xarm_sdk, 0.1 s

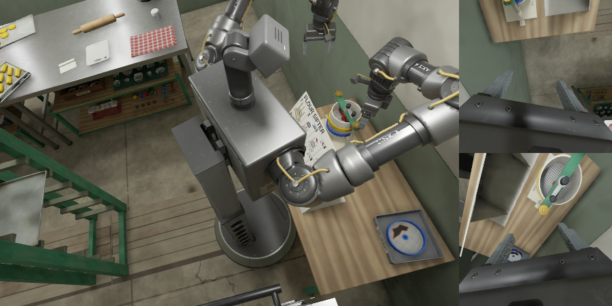R 486 -102 312, 1 1 -100, 87 50 1, 90. L 545 266 313, 0 0 -100, -82 57 0, 89. Base. Camera -109 -432 1154, 10 48 -87, 87 -46 -15
right.set_servo_cartesian([486.1, -101.6, 312.2, 179.6, -0.1, 120.0])
right.set_gripper_position(693)
left.set_servo_cartesian([545.2, 265.7, 312.6, -179.9, 0.2, -124.4])
left.set_gripper_position(692)
base.move(0.0, 0.0, 0.0)

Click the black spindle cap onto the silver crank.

right.set_servo_cartesian([466.2, -154.2, 317.5, 180.0, 0.0, 120.0])
left.set_servo_cartesian([545.0, 266.1, 312.5, -179.9, 0.2, -124.4])
base.move(-0.2, 0.0, 0.0)
